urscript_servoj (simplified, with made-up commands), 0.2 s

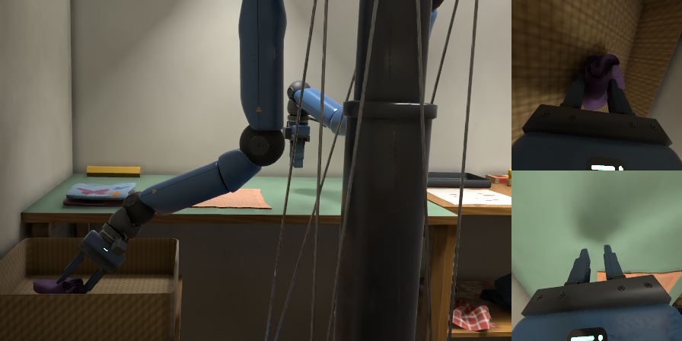R joints -10 19 91 0 -110 -73, 537 -136 871, 0 0 -100, -99 12 0, 28. L joints 58 -11 77 -42 -39 -42, 192 574 660, -8 67 -74, 21 73 65, 42. Torso joints 684. Base. Camera -1026 661 1102, 91 -38 -15, -38 -92 3
right: servoj([-0.1729, 0.3323, 1.5964, -0.0005, -1.9265, -1.2731])
right: rq_move(179)
left: servoj([1.0189, -0.1861, 1.3468, -0.7310, -0.6745, -0.7332])
left: rq_move(141)
set_torso([0.684])
set_base([0.000, 0.000, 0.0000])

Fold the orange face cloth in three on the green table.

right: servoj([-0.1801, 0.3254, 1.6057, -0.0005, -1.9289, -1.2660])
left: servoj([0.9964, -0.1865, 1.3821, -0.7132, -0.7146, -0.7451])
set_base([0.000, 0.000, 0.0003])
